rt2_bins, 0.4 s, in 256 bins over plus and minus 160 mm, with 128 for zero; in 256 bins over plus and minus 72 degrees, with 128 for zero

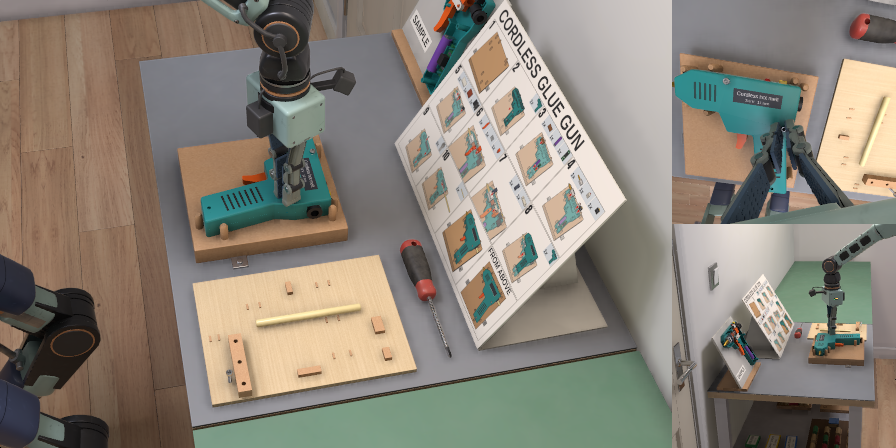R 519 -74 902, 0 0 -100, 41 -91 0, 7. Base. Camera 338 -1027 1880, 17 66 -73, 97 -23 3

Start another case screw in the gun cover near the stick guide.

0 128 128 130 128 128 128 221 128 128 128
